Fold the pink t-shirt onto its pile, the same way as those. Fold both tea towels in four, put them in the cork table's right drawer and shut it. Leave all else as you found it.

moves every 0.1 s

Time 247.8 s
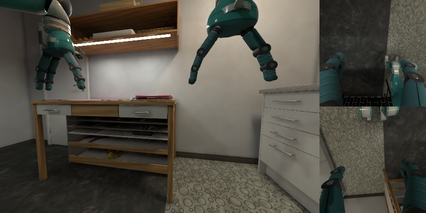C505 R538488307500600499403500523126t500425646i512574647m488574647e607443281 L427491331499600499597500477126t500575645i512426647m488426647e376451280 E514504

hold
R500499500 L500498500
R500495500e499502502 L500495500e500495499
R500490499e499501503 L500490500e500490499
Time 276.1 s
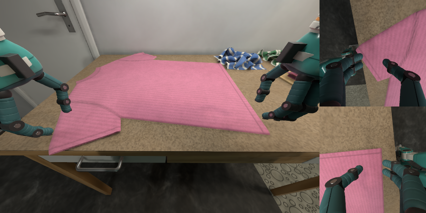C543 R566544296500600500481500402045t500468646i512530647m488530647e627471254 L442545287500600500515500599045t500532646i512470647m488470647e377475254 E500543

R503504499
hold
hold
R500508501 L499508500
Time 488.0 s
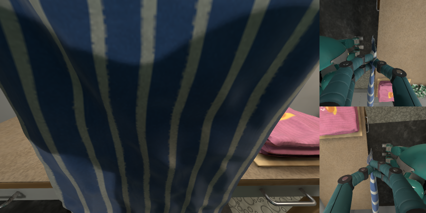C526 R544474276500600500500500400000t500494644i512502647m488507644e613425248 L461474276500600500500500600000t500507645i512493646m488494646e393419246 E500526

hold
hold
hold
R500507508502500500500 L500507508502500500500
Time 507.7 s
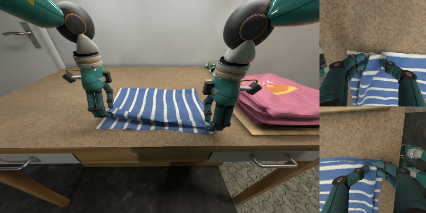C538 R540559307500600500500500400021t500480645i512517647m488519646e598465278 L455559321500600500500500600041t500530646i512471647m488472647e408461279 E500537

R500500497t500491501i500511500 L501500497t500514499i500487499
R500500497i500504500 L500500496m500493499
R500500497 L500500497i500498500
R500500497 L500500497
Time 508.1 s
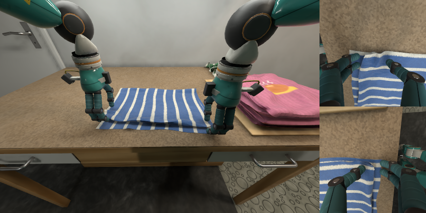C538 R540559305500600500500500400033t500474646i512524647m488524647e599465278 L455559319500600500500500600060t500539645i512462646m488462646e407461279 E500537

R500501497 L500500497
R500501497 L500501497
R500501497 L500501497
L500501497
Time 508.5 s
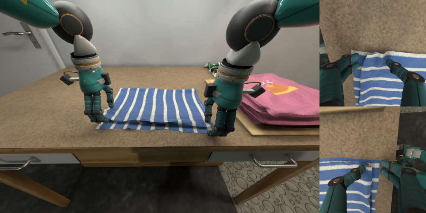C538 R540560304500600500500500400033t500474646i512524647m488524647e599465277 L455559318500600500500500600060t500539645i512462647m488462646e407460279 E500537

L500501497
L500501496
R500501500 L500501496
L500501497
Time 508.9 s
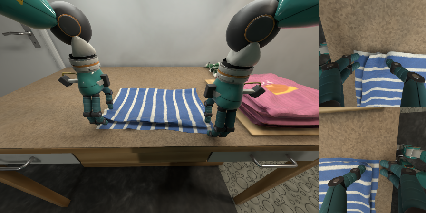C538 R540560304500600500500500400033t500474646i512524647m488524647e599465277 L455560317500600500500500600060t500539645i512462647m488462646e406460278 E500537

L500501497
R499501500 L500501497
L500501497
R500501500 L500501497
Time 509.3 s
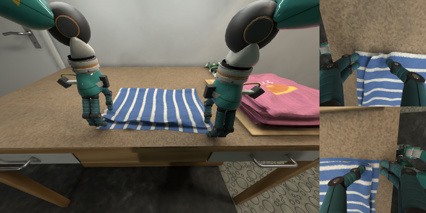C538 R540560304500600500500500400033t500474646i512524647m488524647e599466277 L455560315500600500500500600060t500539645i512462647m488462646e406460278 E500537

L500501497
hold
Rt500501500
R500501500 L500501500
hold
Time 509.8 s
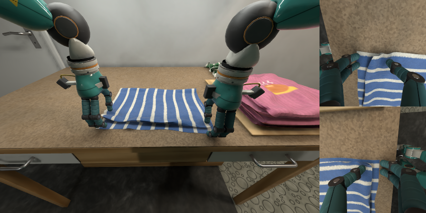C538 R540560304500600500500500400032t500475646i512524647m488524647e599466277 L455560315500600500500500600060t500539645i512462647m488462646e405460278 E500537

hold
hold
R500494500498500500500t500491500i500508500m500508500 L500493500498500500500
R500488500495500500500t500483500i500514500m500514500 L500487500496500500500
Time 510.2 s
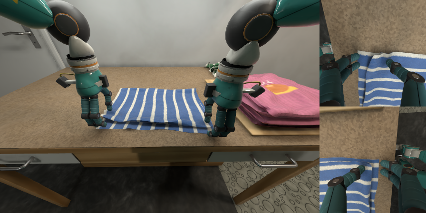C538 R540558304500600498500498400039t500471646i512528647m488527647e599465277 L455558315500600498500502600060t500539645i512462647m488462646e405460278 E500537

R500487501494500500500t500485500 L500487501495500500500
R500490501494500500500t500492500i500508500 L500491501494500500500
R499494501495500500500t500499500 L501494501494500500500
R498497502495500500500 L502497501495500500500
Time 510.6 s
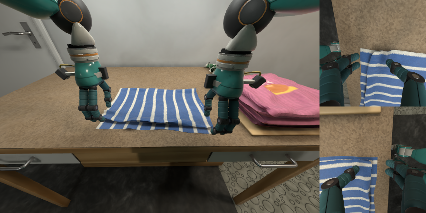C538 R540555304500599489500489401060t500460646i512538647m488537647e598464278 L456555315500599489500511599060t500539645i512462647m488462646e406459278 E500537

R496500503495500500500 L504499501496500500500
R493500505496500500500 L506499502496500500500
R491500506496500500500 L508499503496500500500
R489500508496500500500 L509500503496500500500
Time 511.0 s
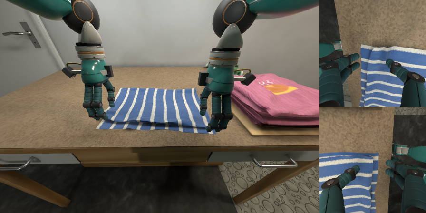C538 R536555306500598483500483402060t500461646i512538647m488538647e594466280 L459554316500599483500517599060t500539645i512462647m488462646e410461280 E500537

R488500509496500500500 L510500503496500500500
R487500508496500500500 L511500504496500500500
R491500505 L507500502
hold
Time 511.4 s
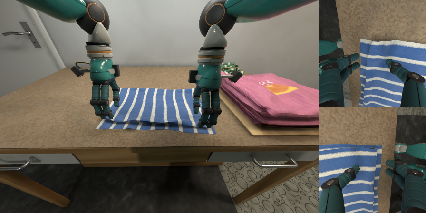C538 R532555309500598478500478402060t500461646i512538647m488538647e588468282 L462554317500598478500522598060t500539645i512462647m488462646e415463282 E500537

L501500500
hold
L500501500
R501502500 L500503500
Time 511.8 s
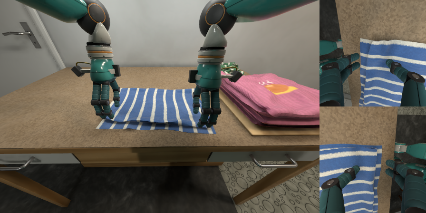C538 R532555309500598478500478402060t500461646i512538647m488538647e588468282 L462555317500598479500521598060t500539645i512462647m488462646e415463282 E500537

R501504500 L500505500
R501505500 L500506500
R500505500 L500506500
R500505500 L500506500
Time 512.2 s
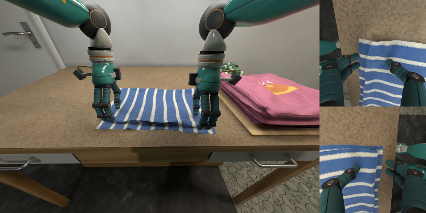C538 R532557309500598478500478402060t500461646i512538647m488538647e588469282 L462557317500598479500521598060t500539645i512462647m488462646e416465282 E500537

R500505500 L500505500
L500503500500501500500
hold
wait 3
R500501499
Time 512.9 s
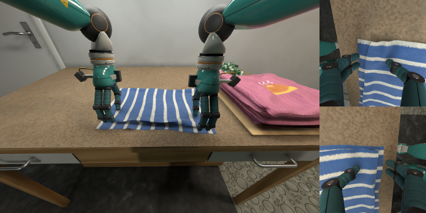C538 R532558309500598478500478402060t500461646i512538647m488538647e588470282 L462558317500598478501522598060t500539645i512462647m488462646e416466283 E500537

L500501500
hold
hold
hold
R500501500
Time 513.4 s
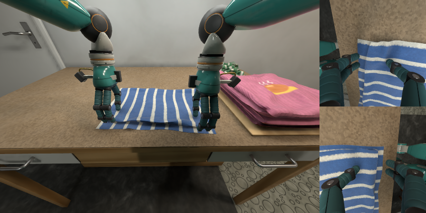C538 R532558309500598478500478402060t500461646i512538647m488538647e588470282 L462559317500598479501521598060t500539645i512462647m488462646e416466283 E500537

L500501500
hold
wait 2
R500501500
hold
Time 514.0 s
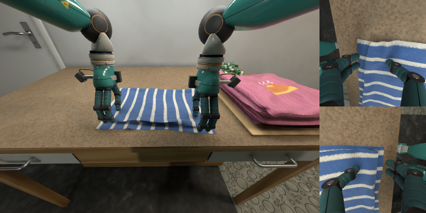C538 R532558309500598479500479402060t500461646i512538647m488538647e588471282 L462559317500598479501521598060t500539645i512462647m488462646e416466283 E500537

hold
hold
R500500503 L500501502
R500500505 L500501505
R500500506 L500500506
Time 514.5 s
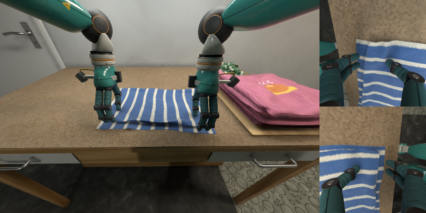C538 R532558310500598479500479402060t500461646i512538647m488538647e587471282 L462559318500598479500521598060t500539645i512462647m488462646e417467283 E500537

R500500506 L500500506
R500500506 L500500507
R500500507 L500500507499499501500
R500500507499500500500 L500500506
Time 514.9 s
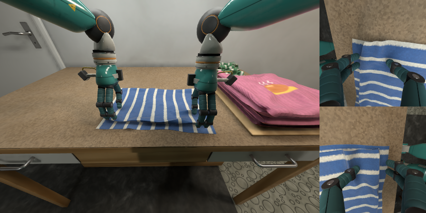C538 R532558313500598479500479402060t500461646i512538647m488538647e586472283 L462559321500598478500522598060t500539645i512462647m488462646e419468284 E500537

R500501506 L500501506500500500500
R500501506 L500501506
R500500506 L500500506
R500500506 L500500507
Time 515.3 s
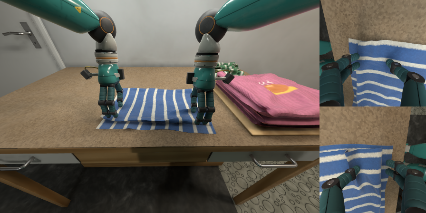C538 R532558316500597478500478403059t500462646i512538647m488538647e584473283 L462559323500597478500522597060t500539645i512462647m488462646e421469284 E500537

R500500507 L500500507
R500500507t500498500 L500500506
R500500506 L500500506
R500501506 L500500506
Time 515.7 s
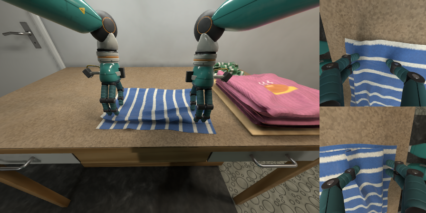C538 R532558319500597478500478403060t500461646i512538647m488538647e582473284 L462559326500598478500522598060t500539645i512462647m488462646e423470284 E500537

R500501506 L500500506
R501500504 L500500504
hold
hold
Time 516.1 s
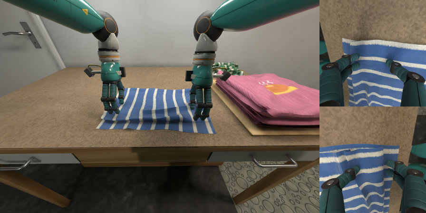C538 R532558320500597478500478403060t500461645i512538647m488538647e581474284 L462559328500598478500522598060t500539645i512462647m488462646e424471285 E500537

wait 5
L500501500
hold
hold
L500501500
hold
hold
L500501499t500500501
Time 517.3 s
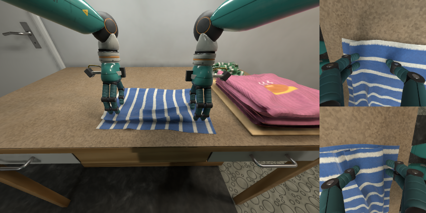C538 R532558320500598478500478402060t500461646i512538647m488538647e581474284 L462560328500598478500522598060t500539645i512462647m488462646e424471285 E500537

hold
hold
L500501500
hold
hold
L500500500
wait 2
R500500502 L500500503
